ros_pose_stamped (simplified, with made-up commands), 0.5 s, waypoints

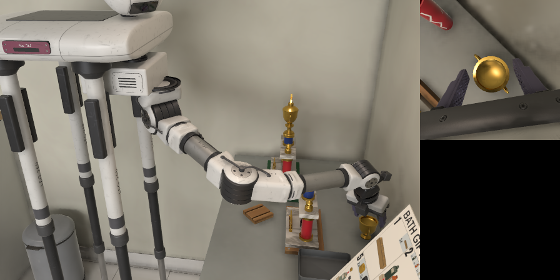R 900 1 75, 25 36 -90, 83 -55 0, 71. Base. Camera 625 -1096 856, -19 88 -44, 98 20 -3
pose: {position: {x: 0.8999, y: 0.0005, z: 0.0752}, orientation: {x: -0.859, y: -0.460, z: -0.199, w: 0.105}}
gripper: {position: 0.0712}
base: {forward: 0.0000, left: 0.0000, turn_left: 0.000}

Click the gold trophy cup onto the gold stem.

pose: {position: {x: 0.9000, y: 0.0006, z: 0.0607}, orientation: {x: -0.859, y: -0.460, z: -0.198, w: 0.103}}
base: {forward: -0.0002, left: 0.0000, turn_left: 0.000}
